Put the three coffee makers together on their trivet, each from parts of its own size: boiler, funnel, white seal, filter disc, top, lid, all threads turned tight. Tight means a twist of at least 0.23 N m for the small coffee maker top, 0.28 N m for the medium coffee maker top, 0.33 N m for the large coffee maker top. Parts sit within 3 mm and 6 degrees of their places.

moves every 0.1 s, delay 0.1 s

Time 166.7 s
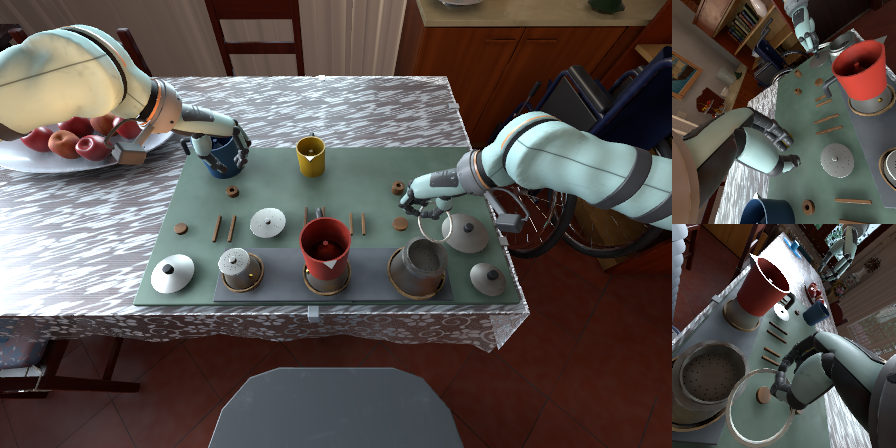C559 R537608317500600501405500531000t514531591i517543591m505538554e622564274 L459589333499600500413499450015t512474604i518447605m504447605e381545276 E500549

R486509468499489501500t502505497
R492508481499494501500
R497505493499498500500
Rt501504498i501496498
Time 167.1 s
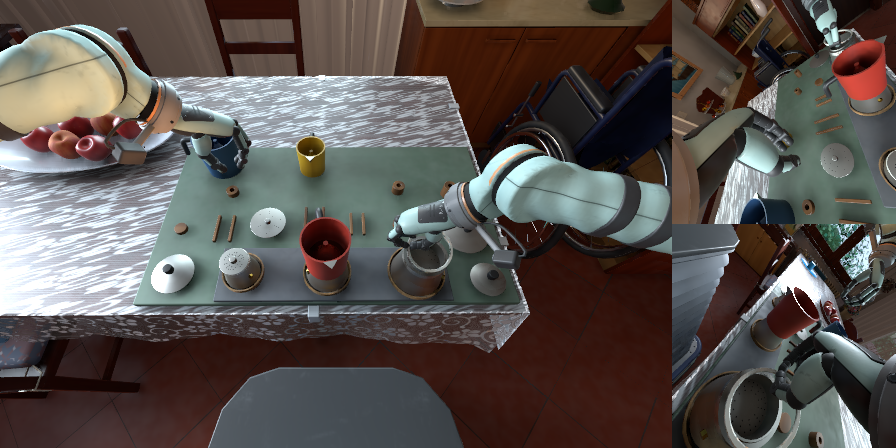C559 R532612306500600500402500519000t515532590i516544592m505538554e622567273 L459589333499600500413499450015t512474604i518447605m504447605e381545277 E500549

hold
hold
hold
hold
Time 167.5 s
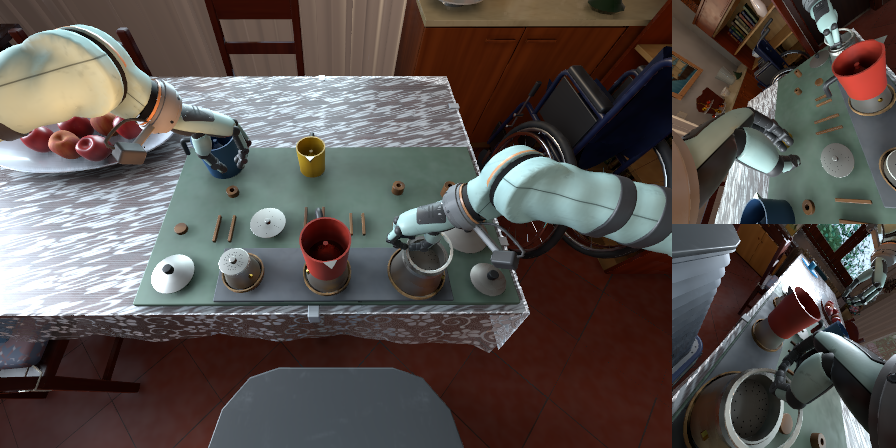C559 R532612306500600500402500519000t516532590i516544592m505538554e621567273 L459589333499600500413499450015t512474604i518447605m504447605e381545277 E500549

hold
R500499500
hold
R500499499
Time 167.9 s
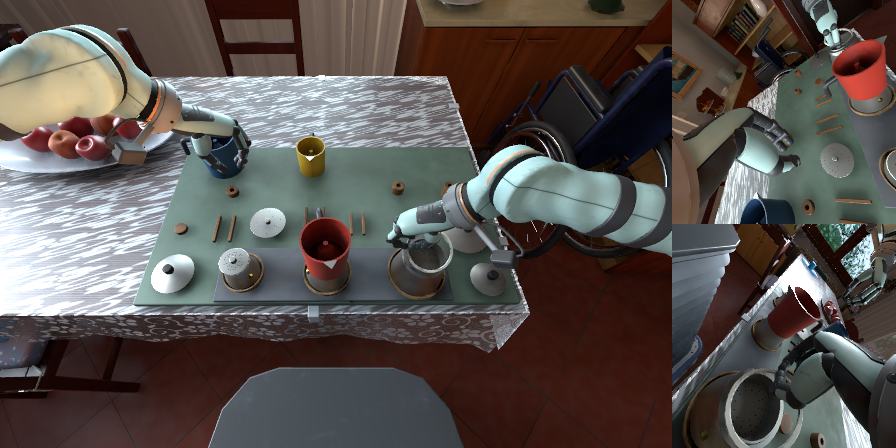C559 R532612306500600500402500519000t516532590i516544592m505538554e621567273 L459589333499600500413499450015t512474604i518447605m504447605e381545277 E500549

hold
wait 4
R500499499495500501500
R500500499491500502500t499504499i500495497
R500501500489500503500
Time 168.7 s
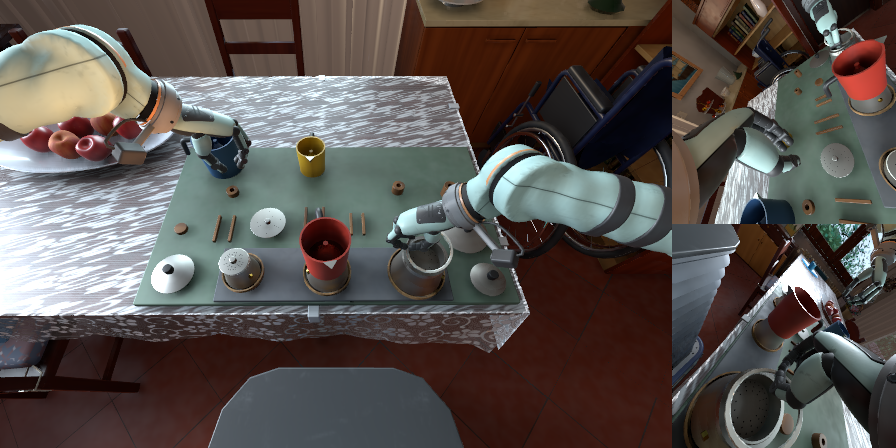C559 R532613306500600499402500519000t516532590i516544592m505538554e621567273 L459589333499600500413499450015t512474604i518447605m504447605e381545277 E500549

R500501500488500503500
R500501500488500503500
R500502499488500503500t500504498i501496498
R501502499488500503500
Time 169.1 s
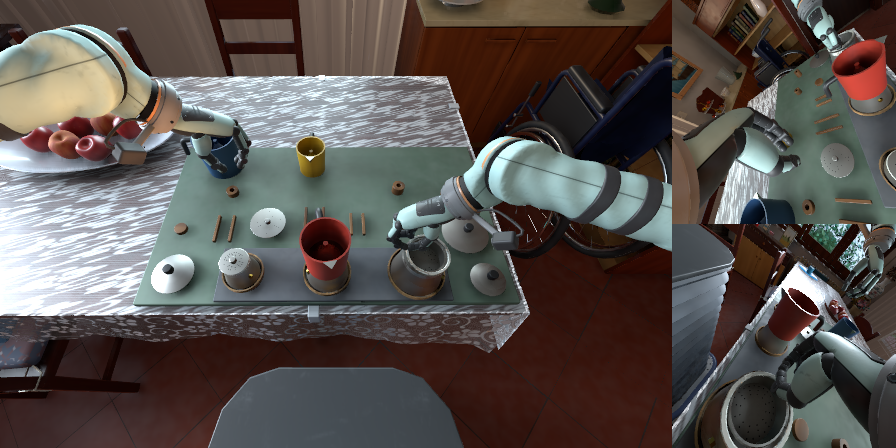C559 R532613306496598481402499519000t515533590i516542591m505538554e620568275 L459589333499600500413499450015t512474604i518447605m504447605e381545276 E500549

R500501500489500503500
R500500500492500502500
R500500499495500501500
hold
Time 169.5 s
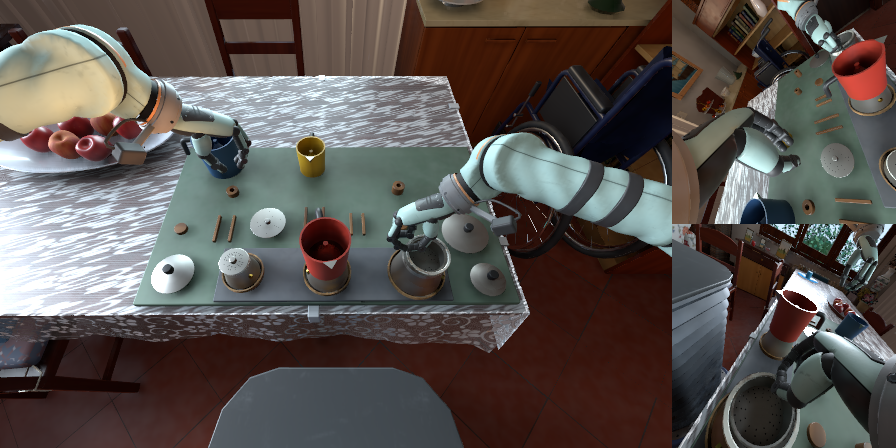C559 R532614305491593465402498519000t515533590i517542591m505538554e618570276 L459589333499600500413499450015t512474604i518447605m504447605e381545276 E500549

Rt500502499i500498499m500500501
Rm500499502
hold
Ri500499499m500500502
hold
Rm500500501
hold
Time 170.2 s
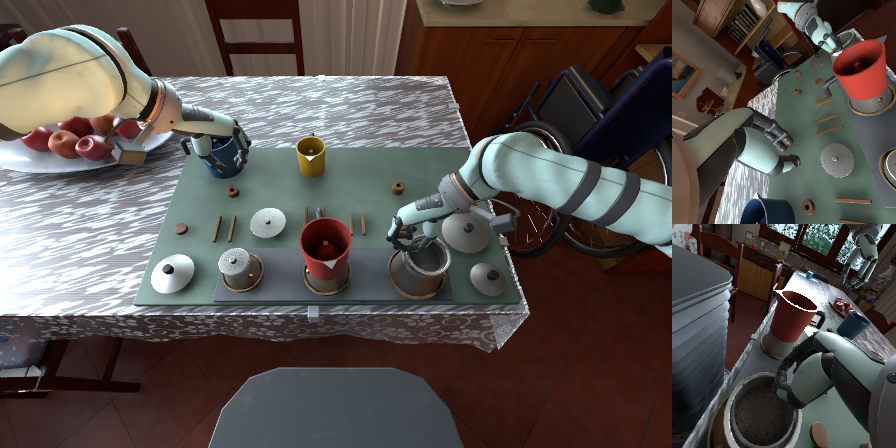C559 R532615305491592462402498519000t514533590i516543591m505537557e618570276 L459589333499600500413499450015t512474604i518447605m504447605e381545276 E500549

hold
R500494499504496500500t500501499i500499499m500500501
R501490498507491500500t500497500i499504500m500500502
R503488497509489501500t500492501i499510500
R505487497510487501500t500491501i498511500m500500502
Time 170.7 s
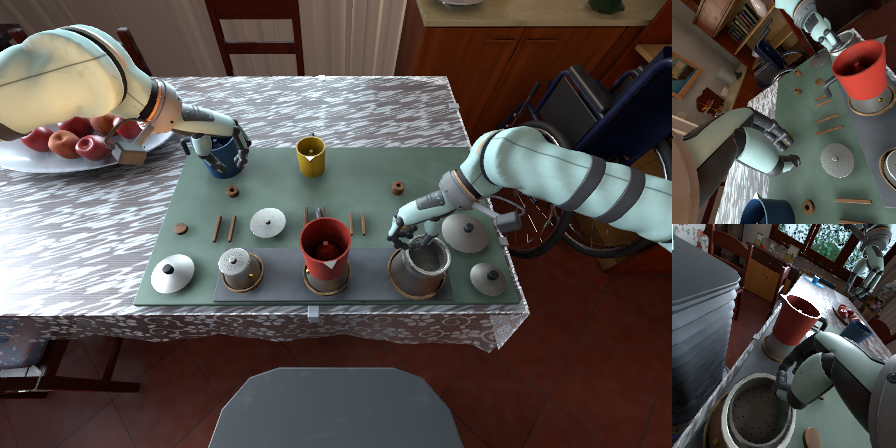C559 R532612305494595468401497510000t514532590i516545591m505537558e618569277 L459589333499600500413499450015t512474604i518447605m504447605e381545276 E500549

R508489496511486500500t500494500m500500502
R511491496511487500500
R512492496511487501500m500500503
R512492496511486501500i500499500
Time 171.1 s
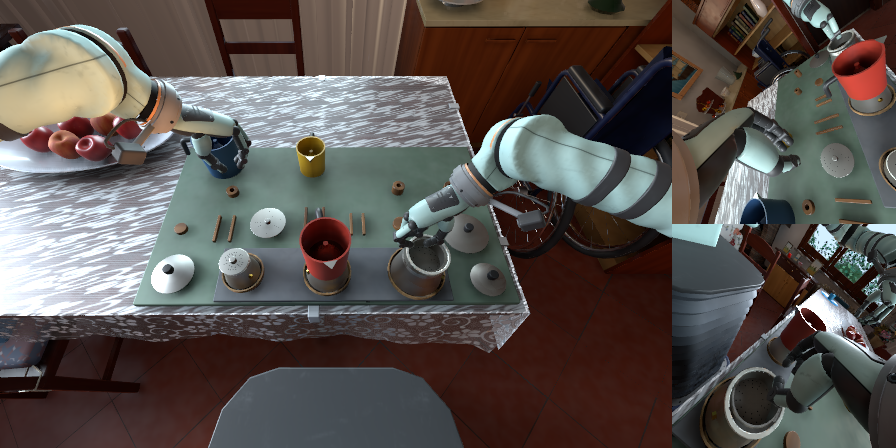C559 R536608304498599484401496490008t514525590i515554591m505537560e620566276 L459589333500600500413499450015t512474604i518447605m504447605e381545276 E500549

R511493496510487501500i500499500
R510494497509489500500
R506495497506492500500
R503497498502496500500
